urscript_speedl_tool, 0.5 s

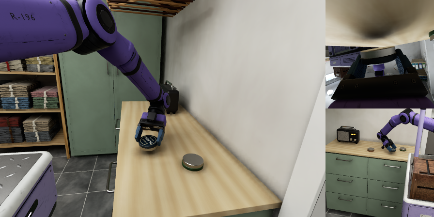R -39 305 579, -20 60 -78, 97 1 -24, 73. Camera 360, 2 30 95, 100 -5 0

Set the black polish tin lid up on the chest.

speedl(in_tool([0.049, -0.004, 0.012, -0.01, -0.21, 0.01]), a=5)
rq_move(82)
